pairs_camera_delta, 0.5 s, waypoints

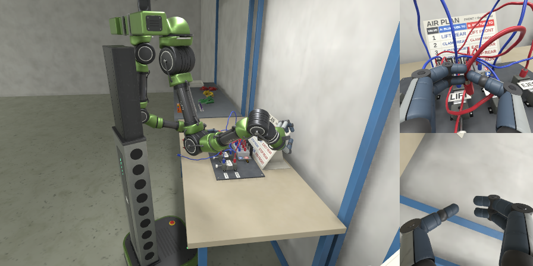R 379 9 939, 74 -11 67, -15 -99 0, 24, tips 0 -21 130, 12 20 130, -12 20 131. L 137 19 1566, 100 8 6, 0 58 -81, 0, tips 0 9 129, 12 -8 129, -12 -8 130. Base. Camera 804, 0 -91 -40

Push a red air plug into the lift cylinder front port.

R: position x=+0 y=+0 z=+0 rotation rx=+0.0 ry=+0.0 rz=-0.1 grip=+1 thumb thumb_x=+0 thumb_y=+0 thumb_z=-1 index index_x=+0 index_y=+0 index_z=+0 middle middle_x=+0 middle_y=+0 middle_z=+0 | L: position x=+0 y=+19 z=+8 rotation rx=+0.1 ry=-0.2 rz=+0.2 thumb thumb_x=+0 thumb_y=-12 thumb_z=-8 index index_x=+0 index_y=+8 index_z=-4 middle middle_x=+0 middle_y=+9 middle_z=-5 | base forward=+0 left=+0 turn_left=+0.0
